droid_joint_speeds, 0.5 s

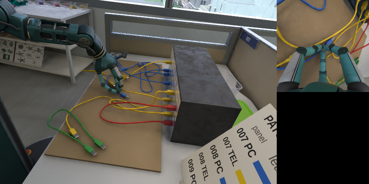R joints 24 -16 99 17 -51 91, 343 -162 32, 16 -55 -82, -71 -64 29, 8, tips 0 -12 152, 10 6 151, -12 7 152. Torso joints 762. Base. Camera 35 -687 442, 52 64 -57, 81 -59 7

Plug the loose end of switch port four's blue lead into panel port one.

[0.00, 0.00, -0.01, 0.00, 0.00, 0.00, 0.83, 0.000, -0.012, 0.002, 0.011, 0.007, 0.001, -0.008, 0.006, 0.002, 0.000, 0.000, 0.000, 0.000]
